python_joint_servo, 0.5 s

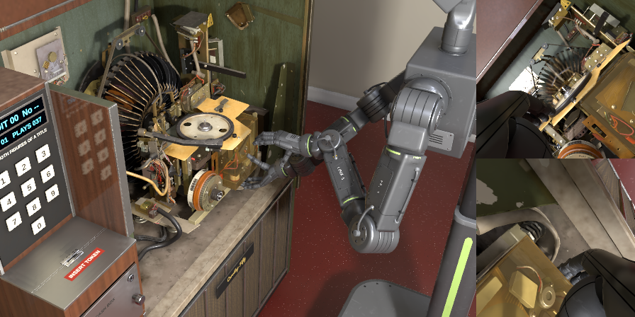R joints 39 5 -84 50 -34 -36 -76, 605 4 106, 97 20 13, 13 6 -99, 81, tips 11 -15 101, 18 88 105, 3 90 105, -11 90 102, -24 88 86. L joints 0 23 -40 126 -41 -63 53, 467 113 283, 60 9 -79, -79 0 -61, 81, tips 13 11 103, 18 -89 104, 3 -90 106, -10 -90 102, -23 -88 86. Torso joints 745. Camera -134 1374 1221, 40 -72 -57, -87 -49 0
right.servo_j([0.677, 0.090, -1.474, 0.876, -0.588, -0.625, -1.323])
right.gripper.move(0.081)
right.move_thumb(0.011, -0.015, 0.101)
right.move_index(0.018, 0.088, 0.105)
right.move_middle(0.003, 0.090, 0.105)
right.move_ring(-0.011, 0.090, 0.102)
right.move_little(-0.024, 0.088, 0.086)
left.servo_j([0.001, 0.408, -0.690, 2.202, -0.710, -1.101, 0.933])
left.gripper.move(0.081)
left.move_thumb(0.013, 0.011, 0.103)
left.move_index(0.018, -0.089, 0.104)
left.move_middle(0.003, -0.090, 0.106)
left.move_ring(-0.010, -0.090, 0.102)
left.move_little(-0.023, -0.088, 0.086)
torso.move(0.745)

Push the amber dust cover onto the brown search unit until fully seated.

right.servo_j([0.703, 0.094, -1.477, 0.884, -0.441, -0.617, -1.430])
right.gripper.move(0.074)
right.move_thumb(0.026, 0.016, 0.107)
right.move_index(0.018, 0.089, 0.104)
left.servo_j([0.005, 0.406, -0.690, 2.196, -0.706, -1.099, 0.932])
